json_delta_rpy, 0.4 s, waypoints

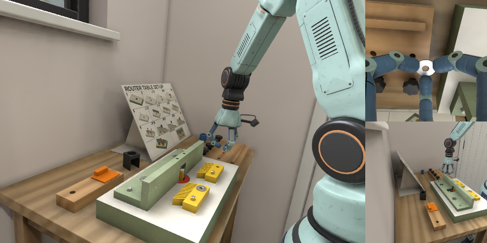R 239 -279 50, 1 0 -100, 53 85 0, 19, tips 0 -18 132, 15 9 132, -15 8 132. Base. Camera 167 481 312, 29 -93 -23, -94 -32 10

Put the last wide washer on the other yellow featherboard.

{"arm": {"position": {"x": -0.5, "y": 94.9, "z": 30.0}, "rotation": {"roll": 0.1, "pitch": 0.2, "yaw": 1.4}, "grip": 0.03, "thumb": {"thumb_x": 0.0, "thumb_y": 4.9, "thumb_z": -2.9}, "index": {"index_x": -7.8, "index_y": -4.1, "index_z": -4.8}, "middle": {"middle_x": 8.1, "middle_y": -3.8, "middle_z": -4.9}}, "base": {"forward": 0.2, "left": 0.2, "turn_left": 0.0}}
